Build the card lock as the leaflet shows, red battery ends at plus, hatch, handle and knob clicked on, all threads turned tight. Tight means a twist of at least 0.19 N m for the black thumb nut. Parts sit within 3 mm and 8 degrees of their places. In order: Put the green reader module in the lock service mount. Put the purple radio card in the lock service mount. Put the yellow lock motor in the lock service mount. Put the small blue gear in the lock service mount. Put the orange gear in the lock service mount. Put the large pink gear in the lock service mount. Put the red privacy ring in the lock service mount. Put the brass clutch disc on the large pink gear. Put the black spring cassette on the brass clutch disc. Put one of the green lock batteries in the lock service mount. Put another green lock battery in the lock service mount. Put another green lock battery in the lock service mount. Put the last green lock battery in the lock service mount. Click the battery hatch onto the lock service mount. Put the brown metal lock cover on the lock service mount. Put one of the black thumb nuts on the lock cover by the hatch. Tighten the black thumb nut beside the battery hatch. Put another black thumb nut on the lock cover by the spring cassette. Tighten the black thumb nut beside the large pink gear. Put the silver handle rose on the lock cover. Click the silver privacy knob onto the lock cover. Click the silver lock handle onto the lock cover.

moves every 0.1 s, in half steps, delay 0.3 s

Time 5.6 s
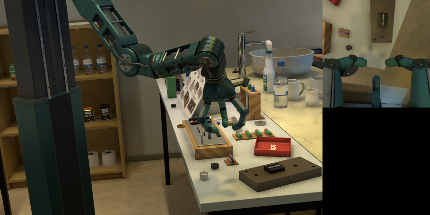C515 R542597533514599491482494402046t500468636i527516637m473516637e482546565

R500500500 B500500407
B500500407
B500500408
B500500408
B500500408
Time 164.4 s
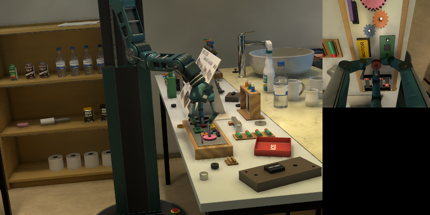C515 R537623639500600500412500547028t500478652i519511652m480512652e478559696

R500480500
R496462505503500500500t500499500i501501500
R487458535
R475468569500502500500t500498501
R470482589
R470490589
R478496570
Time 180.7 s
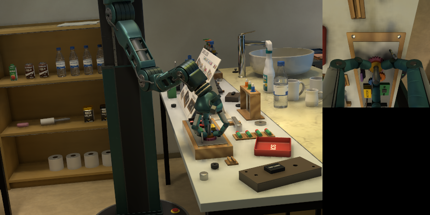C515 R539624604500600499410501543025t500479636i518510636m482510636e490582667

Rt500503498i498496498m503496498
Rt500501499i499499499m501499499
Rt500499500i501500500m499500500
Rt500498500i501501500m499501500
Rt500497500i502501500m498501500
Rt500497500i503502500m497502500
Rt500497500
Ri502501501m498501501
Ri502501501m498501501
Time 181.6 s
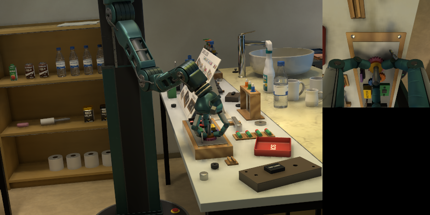C515 R539624604500600499410500543029t500476636i519511635m481511635e490582667

Rt500500501
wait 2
R500476500t500497500i503502500m497502500
R500448500t500496500
R501418502
R501402512
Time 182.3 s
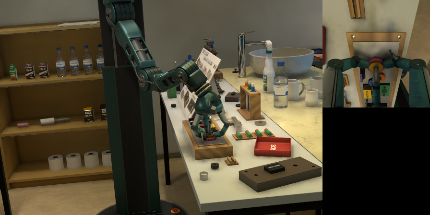C515 R539624605500600499410500543035t500474637i523513636m477513636e490582667

R505404539501498502500
R508420570501496502500
R512440594503494500500
R513452603
R513460603501496502500
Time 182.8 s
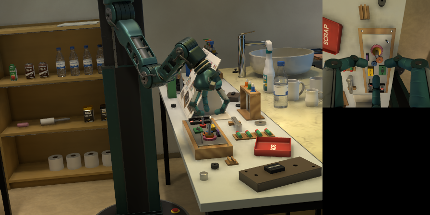C515 R540603609500600499409500542042t500470637i525515636m475515636e493578665

R510466596501494502500
R509474574
R507482552
R506488534
R503494520
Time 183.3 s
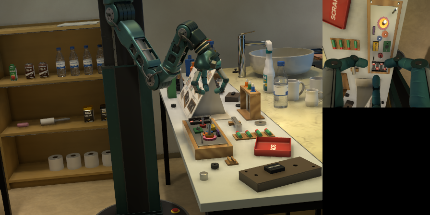C515 R543591634500600499408501538042t500470637i525515636m475515636e497582673

R502496509500498500500
hold
R500500500
hold
hold
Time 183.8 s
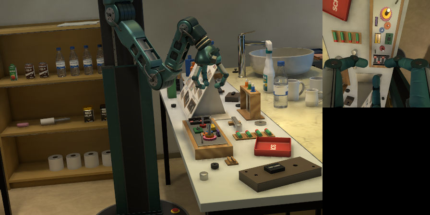C515 R544589640500600499407500538042t500470637i525515636m475515636e499583676

B506500500
B516500500
B528500500
B539500500
B549500500
B557500499
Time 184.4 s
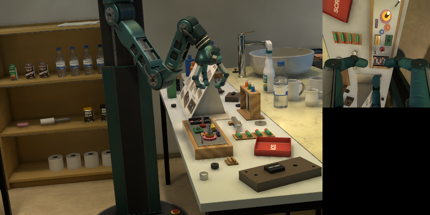C515 R544588638500600499407500537042t500470637i525515636m475515636e500583674

B563500499
B568500500
B570500500
B570500500
B568500500
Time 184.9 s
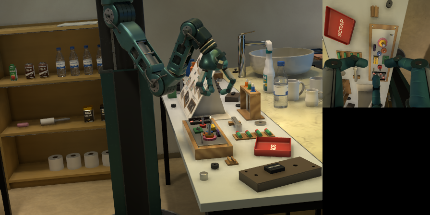C515 R546589609500600499407500537042t500470637i525515636m475515636e501583648

B564500500
B558500500
B549500499
B540500500
R499498506500500500500 B529500500
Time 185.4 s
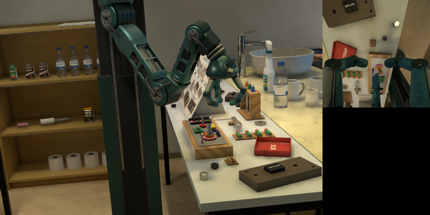C515 R548589574500600500407500537042t500470637i525515636m475515636e503583613

B518500500
B507500500
B502500504
B503500511
B506500520
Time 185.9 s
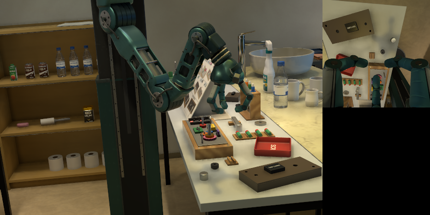C515 R549589557500600500407500538042t500470637i525515636m475515636e504583594

B509500527
B512500534
R502500499 B514500540
B516501547
B518501553
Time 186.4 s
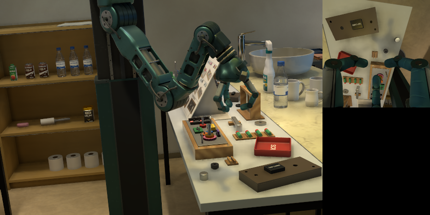C515 R555589561500600500405500532042t500470637i525515636m475515636e507583594

R501500502 B521501559
B523501563
B524501569
B525502574
R501500502 B527502579
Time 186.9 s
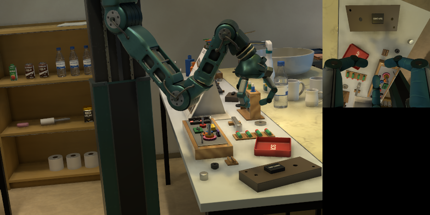C515 R572589570500600500401500514042t500470637i525515636m475515636e518583594

B528502581
B529502584
B530503587
B531503589
B531503589
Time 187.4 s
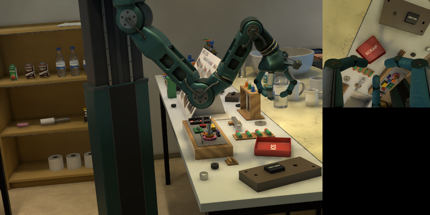C515 R593589589500600500401500487042t500470637i525515636m475515636e535583597

B531503588
R500500503 B531503589
B531503588
B530503586
R500500500 B529503584
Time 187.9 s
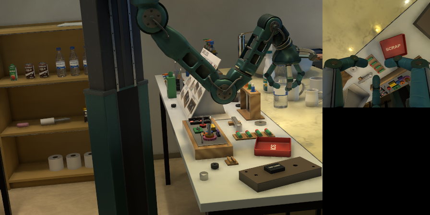C515 R611589617500600500410500456042t500470637i525515636m475515636e552583607

B529503582
B528503579
B526502574
B525502570
B523502567
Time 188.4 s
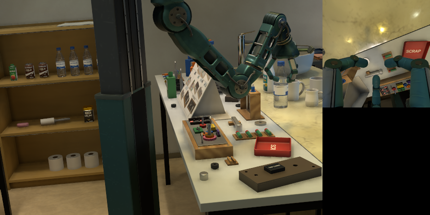C515 R618589649500600500428500431042t500470637i525515636m475515636e566583621

B522502563
R500500500 B519502556
B518502550
R500500497 B515501544
B513501538
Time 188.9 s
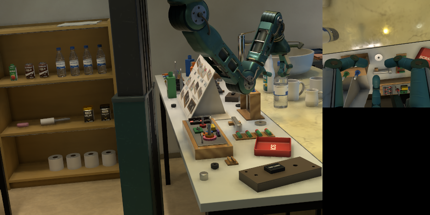C515 R617589674500600500446500416042t500470637i525515636m475515636e573583635

B510501531
B508501526
B506501518
R500498497 B503501511
hold
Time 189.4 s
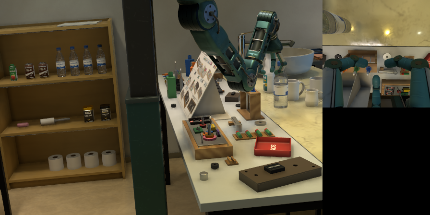C515 R614589688500600500458500409042t500470637i525515636m475515636e576583644

hold
R498500501
hold
hold
hold
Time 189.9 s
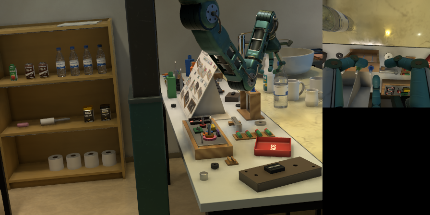C515 R613589690500600500461500408042t500470637i525515636m475515636e576583646

hold
hold
R490500520500490500500 B500500500
R481502545500480500500
R470504573500466500500
R464506591500458500500
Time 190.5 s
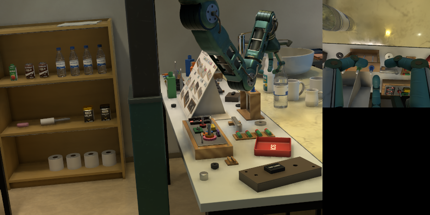C515 R613589691500600500461500408042t500470637i525515636m475515636e576583647

R456506604500452500500
R455504610501450502500
R455504610503448500500
R455506610503448500500
R455510610503448500500
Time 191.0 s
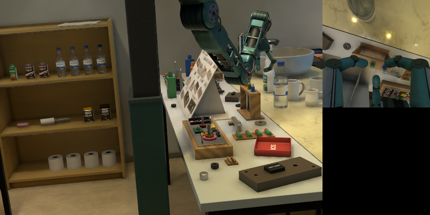C515 R606590709500600499490499401042t500470637i525515636m475515636e574578656

R457516606503452500500
R466540581502464499500
R479568551502476499500
R493588523503488500500
R498594507
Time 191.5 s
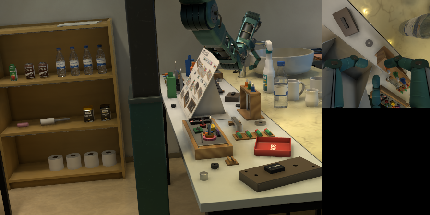C515 R595592737500600499534500406042t500470637i525515636m475515636e571565670

R502598499
R502594499
R502576499
R500556500
R500536500
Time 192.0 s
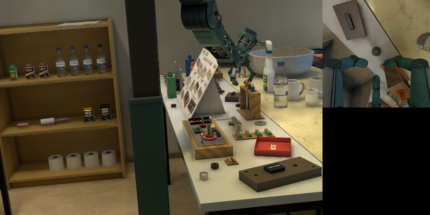C515 R592614744500600500545500411042t500470637i525515636m475515636e569566671

R500520500
R500508500
hold
R500500500
hold
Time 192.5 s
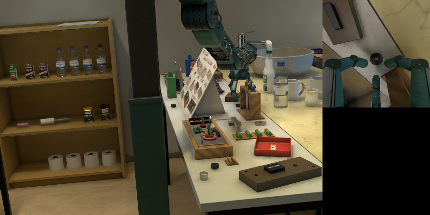C515 R592627744500600500545500410042t500470637i525515636m475515636e569567670

hold
R499520498t500499500i501501500m499501500
R499540498
R499548498
R500538500
R500526500499500498500
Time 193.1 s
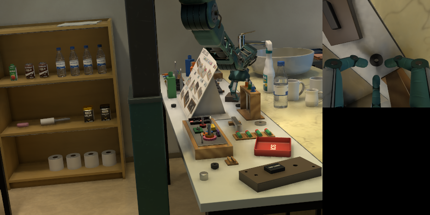C515 R592630744500600500544500410043t500470637i526515636m474515636e569567670

R500518500
hold
hold
hold
Rt500504500i498499500m502499500
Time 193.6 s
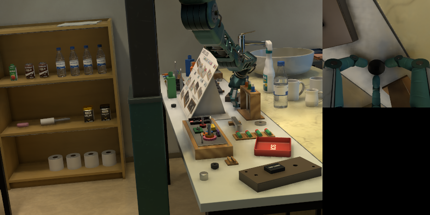C515 R591638744500600499545499410044t500469637i527515636m474515636e569564672

Rt500506500i496498500m504498500
Ri496498500
Rt500504500i496498500m504498500
Rt500503500i496498500m504498500
Rt500499499i498499499m501499499
Rt500501498i495497497m505497497
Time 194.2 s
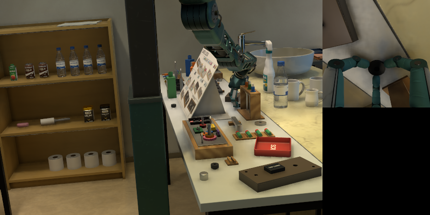C515 R591638744501600500545499410036t500475637i524514636m476514636e569564672

Rt500504497i492496495m508496495
Rt500505497i492495495m508495495
hold
hold
R500478500501500502500
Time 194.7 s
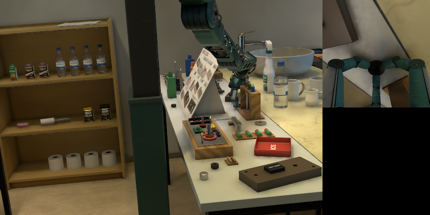C515 R591638744501600500545499410033t500475636i522513636m478513636e569564672

R502452499
R502424499
R500406497
R500392500
R500392500
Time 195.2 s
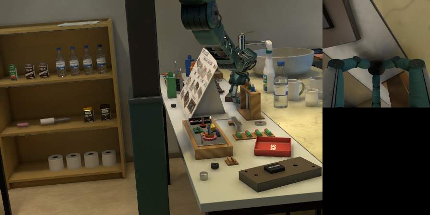C515 R592632744500600500545500410033t500476635i522513636m478512635e569566671

R500390500
R502392496
R511404474498510501500
R521420449498524501500
R530452421498538501500
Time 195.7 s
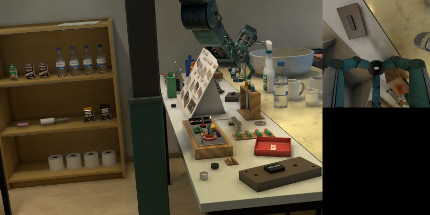C515 R592604744500600501545500410033t500476635i522513636m478512635e569565671

R537478406500546500500
R541494398500548500500
R542496397498548501500
R542496397498550501500
R540496401498550501500
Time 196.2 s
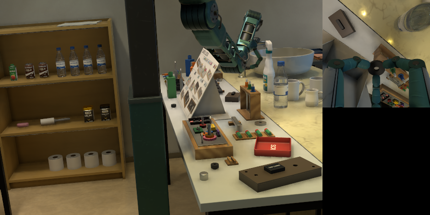C515 R598590727500600501518501402033t500476635i522513636m478512635e572570666

R536498409497544500500
R532498420497538500500t500504498i493494495m507495496
R525498441497528500500i493494495m506495496
R517498459498520501500i493494495m506495496
R510500477498512501500i493494495m506495496
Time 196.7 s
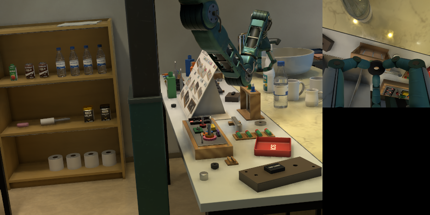C515 R608589702500600501477501403033t500476635i522513636m478512635e574580653

R506500485499508498500i493494495m506495497
R504500492i493494495m506495497
Ri493494495m506495497
Ri493494495m506495496
Ri493494495m506495496
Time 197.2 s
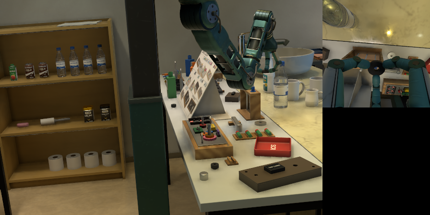C515 R611588694500600500464500407033t500476636i522513636m478512635e576582648

Ri493494495m506495496
Ri493494495m506495496 B499500496
Ri493494495m506495497 B497500490
Ri493494495m506494497 B494500482
Ri493494495m506494497 B491500476
Ri493494495m506494496 B489500469
Ri493494495m506494496 B486500462
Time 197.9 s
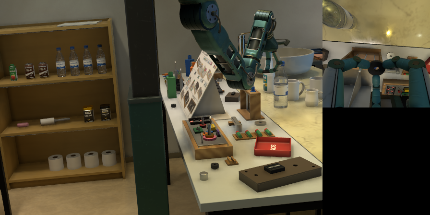C515 R612588693500600500463500407033t500476636i522513636m478512635e576582648

Ri493494495m506494496 B484501455
R502500499i493494495m506494496 B482501448
Ri493494495m506494496 B480501443
Ri493493495m506494496 B478501438
Ri493493495m506494496 B476501433
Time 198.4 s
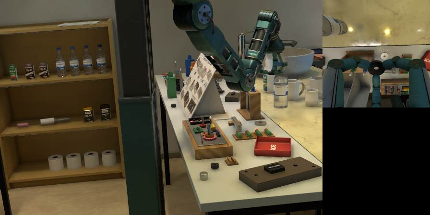C515 R615588681500600500452500412033t500476636i522513636m478512636e574582640

R499498498500502500500i493493495m506494496 B475502427
Ri493493495m506494496 B473502423
Ri493493495m506494496 B472502420
Ri493493495m506494496 B471502419
Ri493493495m506494496 B470502415
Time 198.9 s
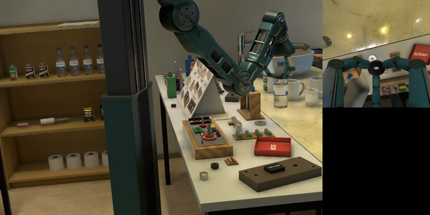C515 R618588657500600500433500426033t500476636i522513636m478512636e569582627

Ri493493495m506494496 B470503413
Ri493493495m506494496 B469503411
Ri493493495m506494496 B469503412
Ri493493495m506494496 B468503413
Ri493493495m506494496 B469503412
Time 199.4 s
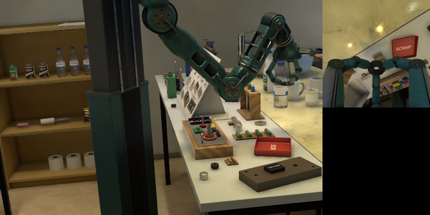C515 R613588626500600500414500449033t500476636i522513636m478512636e557582612

Ri493493495m506494496 B470503413
Ri493493495m506494496 B470503415
Ri493493495m506494496 B471503418
Ri493493495m506494496 B472503421
Ri493493495m506494496 B474503425
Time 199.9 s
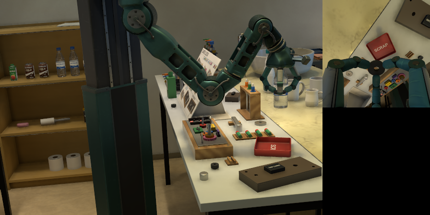C515 R598588596500600500402500479033t500476636i522513636m478512636e540582600

Ri493493495m506494496 B475502429
Ri493493495m506494496 B476502434
Ri493493495m505494496 B478502437
R501500502i493493495m505494496 B480502442
Ri494493495m505494497 B482502448
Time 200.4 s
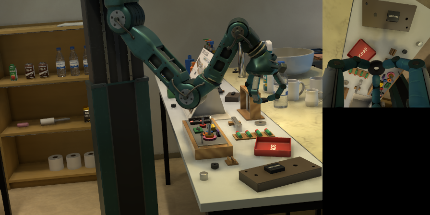C515 R577588575500600500400500507033t500476636i522513636m478512636e523582595

Ri494493495m505494497 B484502455
Ri494493495m505494497 B487501461
Ri494493495m505494497 B489501468
Ri494493495m505494497 B491501474
Ri494493495m505494497 B494501480
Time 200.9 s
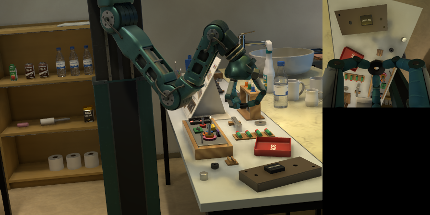C515 R560588564500600500404500527033t500476636i522513636m478513636e511582595

R501500502500498500500i494493495m505494497 B497501488
Ri494493495m505494497
R503502500i494493495m505494497
Ri494493495m505494497
R500500500i494493495m505494497
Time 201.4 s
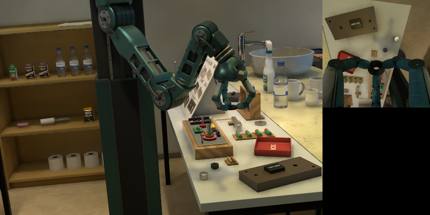C515 R552588561500600500406500534033t500476636i522512636m478513636e506582595

Ri494493495m505494497
Ri494493495m505493496
Ri494493495m505493496
Ri494493495m505493497
Ri494493495m505494497
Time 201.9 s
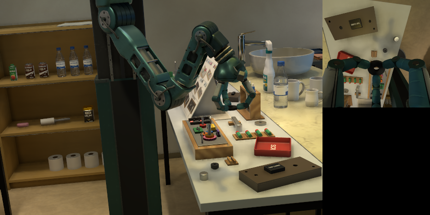C515 R552588561500600500406500534033t500476636i522512636m478513636e505582595

Ri494493495m505493497
Rt500505498i494493495m505493497 B500500500
R500492500i494493495m505493497e500494500
R500478500i494493495m505493496e500478500
R500462500i494493495m505493496e500462500
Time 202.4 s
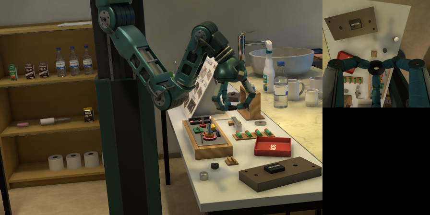C515 R552588560500600500406500534033t500476636i522513636m478513636e505582595

R500452500i494493495m505493496e502454499
R498452501i494493495m505493497e502454499
R498458501i494493495m505493497e498458501
R500474500i494493495m505493496e497470502
Ri494493495m505493496
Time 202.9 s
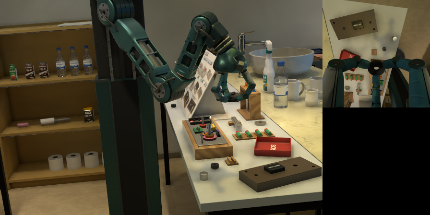C515 R552580560500600500406500534033t500476636i522513636m478512636e506576595

Ri494493495m505493496
Ri494493495m505493496
Ri494493495m505493496
Rt500505497i494493495m505493496
R499498511499496498500i494493496m505493497
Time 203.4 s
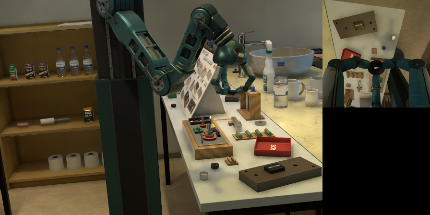C515 R552576561500600500406500534033t500476636i522512636m478512636e505570595

R493498530499490498500i494493496m505493497
R491502557496482495500i495493496m505493497
R494506580496476491500i495493495m505493496
R490520596497472490500i495493496m504493496
R482536595499470496500i495493496m504493496
R471554587501472504500i495493496m504493496
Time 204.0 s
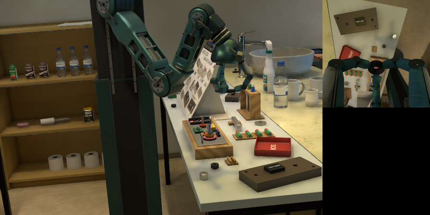C515 R551576566502600499404502528032t500476636i522512636m478512636e504572598

R464566578503474510500i495493496m504493496
R462574569503476510500i495493496m504493496
R469580564503476508500i495493496m504493496
R475582559504478505500i495493496m504493496
R480580553501480502500i495493496m504493496
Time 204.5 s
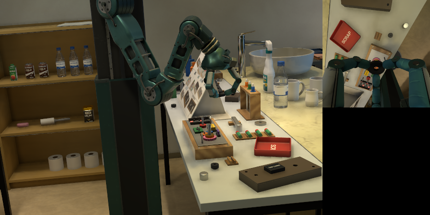C515 R546586589504600498400504503033t500476636i522512635m478512636e495583613

R488568540500486500500i495493496m504493496
R494554525500492500500i495493496m504493496
R499536508i495493496m504493496
R500524503t500506497i495493496m504493496
R500512500i495493496m504493496
